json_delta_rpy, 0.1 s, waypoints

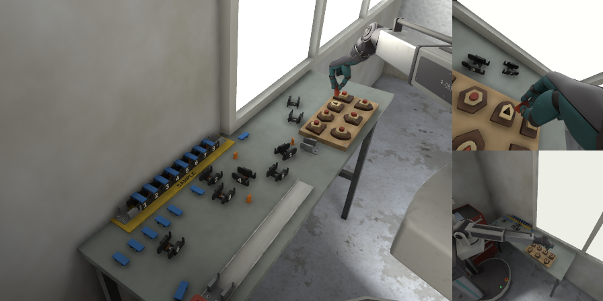R 706 -369 101, -10 -1 -100, 98 15 -10, 3, tips 15 39 121, 24 59 122, 6 55 122, -8 28 65, -17 31 57. Base. Camera -45 686 761, 64 -46 -62, -59 -81 0

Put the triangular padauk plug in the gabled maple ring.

{"arm": {"position": {"x": -15.6, "y": 9.7, "z": -11.8}, "rotation": {"roll": 0.1, "pitch": 1.1, "yaw": 4.7}, "grip": 0.00, "thumb": {"thumb_x": -1.1, "thumb_y": 12.8, "thumb_z": -4.9}, "index": {"index_x": -1.1, "index_y": -8.5, "index_z": -2.1}, "middle": {"middle_x": 0.0, "middle_y": -7.1, "middle_z": -3.0}, "ring": {"ring_x": -0.3, "ring_y": -0.6, "ring_z": -0.4}, "little": {"little_x": 0.4, "little_y": 0.0, "little_z": 0.5}}, "base": {"forward": -0.1, "left": 0.6, "turn_left": 0.0}}
